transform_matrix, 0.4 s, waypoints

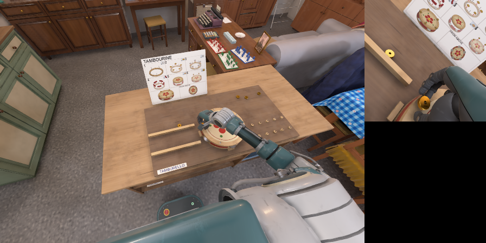R 485 -251 77, -1 -1 -100, 98 19 -2, 29, tips 15 25 124, 24 69 125, 7 69 125, -10 40 66, -21 39 60. Base. Camera 118 -24 763, 52 -14 -84, -27 -96 0
matrix: -0.190 0.982 -0.015 0.485 0.982 0.189 -0.012 -0.251 -0.009 -0.017 -1.000 0.077; gripper: 0.029; thumb: 0.015 0.025 0.124; index: 0.024 0.069 0.125; middle: 0.007 0.069 0.125; ring: -0.010 0.040 0.066; little: -0.021 0.039 0.060
base: 0.000 0.000 0.000

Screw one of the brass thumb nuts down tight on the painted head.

matrix: -0.774 0.633 -0.003 0.488 0.633 0.774 -0.003 -0.252 0.000 -0.004 -1.000 0.080; thumb: 0.015 0.024 0.124; little: -0.021 0.039 0.059
